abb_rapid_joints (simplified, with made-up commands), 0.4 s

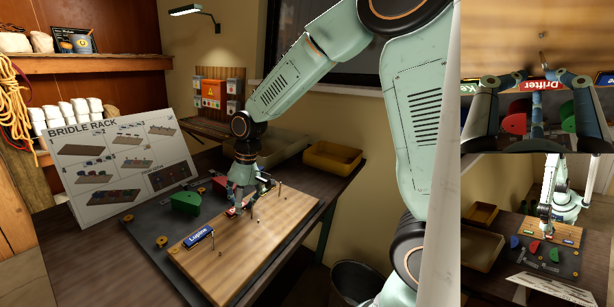R joints -12 5 122 1 41 -60, 361 88 45, 1 6 -100, 33 94 5, 38, tips 0 -26 146, 22 12 145, -26 15 147. Torso joints 132. Base. Camera -48 410 446, 75 -52 -41, -56 -83 0
MoveAbsJ [-11.6,4.7,121.6,1.1,41.1,-60.1], v10, fine, tool0;
g_MoveTo 37.8;
Set_thumb [0.0,-25.8,145.7];
Set_index [21.9,11.8,145.0];
Set_middle [-25.9,15.0,147.1];
Set_torso [131.9];
Set_base [0.0,0.0,0.0];

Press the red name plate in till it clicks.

MoveAbsJ [-12.1,4.4,121.3,-0.2,42.0,-58.7], v20, fine, tool0;
g_MoveTo 41.7;
Set_thumb [0.0,-28.9,146.7];
Set_index [24.2,14.2,146.7];
Set_middle [-25.1,14.8,147.1];
Set_base [-0.1,0.1,0.0];
